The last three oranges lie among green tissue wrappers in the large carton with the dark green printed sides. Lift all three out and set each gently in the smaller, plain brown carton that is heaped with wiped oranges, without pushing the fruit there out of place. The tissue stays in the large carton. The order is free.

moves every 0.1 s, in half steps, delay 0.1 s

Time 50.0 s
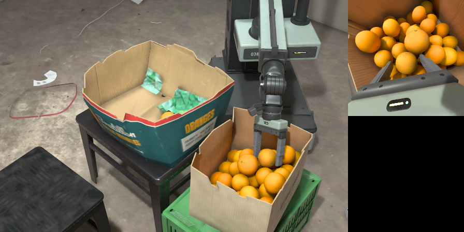C541 R576775501494587452438534570088e584716559

R500496500
R500486500e500486500
R500474500e500476500
R500464500e500466500
R500456500e501460503
R500450500e502456505
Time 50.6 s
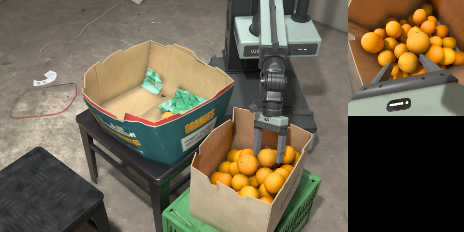C541 R576770501494587452438534570088e584711559

R500442500e501456510
R500444500e501456510
R500446500e500456504
R500448500e501456503
R500448500e499456502
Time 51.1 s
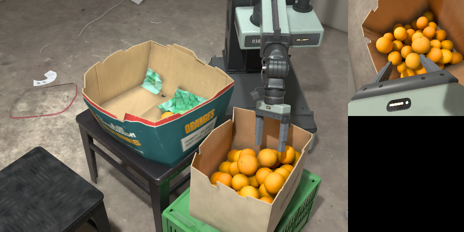C541 R576757501494587450438535570088e584699560

R500446500e501456503
R500446500e501456503
R500446500e501456503
R500448500e499456502
R500448500e500456500
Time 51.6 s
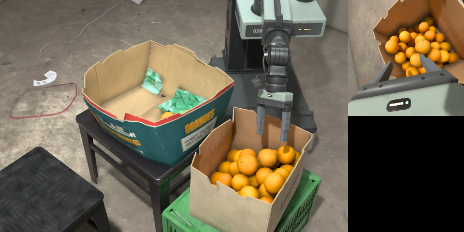C541 R576744501494586450438536570088e584686560

R500446500e501456503
R500448500e499456502
R500448500e499456502
R500448500e499456502
R500446500e501456503
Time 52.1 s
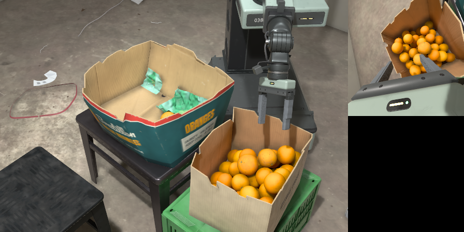C541 R576732501494587450438535570088e584674560

R500446500e501456503
R500448500e500456500
R500452500e499456497
R500458500e498456495
R500466500e499462493
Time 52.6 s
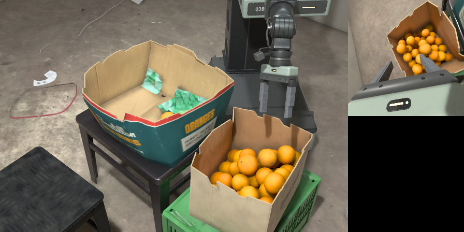C541 R576720502494587451438535570088e584661560

R500478500e499478497
hold
hold
hold
hold
R482498504500496504490
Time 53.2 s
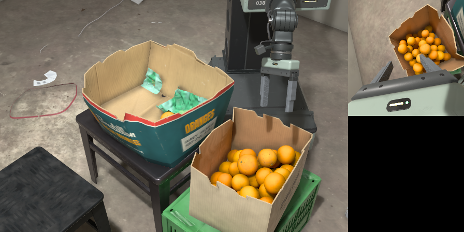C541 R576715501494587452438534570088e584656559

R463500509501490510500
R443500512504484514500
R428500515504480518500
R414500519504478521500
R406500521505476524500
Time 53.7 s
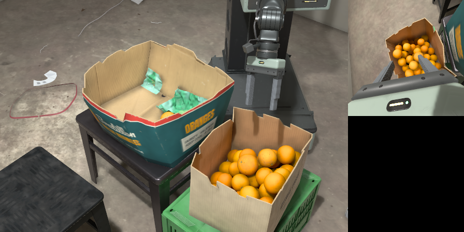C541 R562715505490587452425525562078e576656561

R402500523507474524500
R402500528507474524500
R405500532507474524500
R405498534510476524500
R407500540510476524500
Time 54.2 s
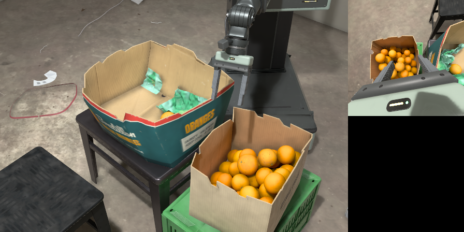C541 R536715512483587455409504541078e559656565

R410500546510474524500
R416504552513474521500
R420506556517476519500
R428512563522476514500
R436516570525476509500
